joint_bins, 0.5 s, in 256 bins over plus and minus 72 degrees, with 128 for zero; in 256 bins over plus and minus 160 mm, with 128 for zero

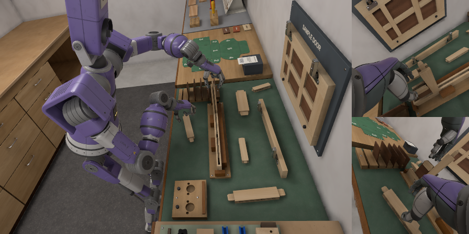R joints 41 6 -67 118 -2 -87 38, 325 132 86, 3 2 -100, 83 55 4, 57, tips 15 11 124, 23 83 125, 6 84 125, -10 40 66. L joints 70 64 -54 120 51 -71 53, 482 231 192, -5 -8 -100, -100 1 5, 36, tips 15 -21 125, 24 -72 125, 6 -72 125, -10 -40 65. Torso joints 469. Base. Camera 502 -754 908, -18 72 -67, 98 8 -19

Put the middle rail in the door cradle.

113 127 138 124 116 134 153 156 128 128 128 128 128 128 128 128 128 128 128 128 128 128 128 128 128 128 128 96 128 128 128 128 128 128 128 128 128 128 128 129 128 128 128 128
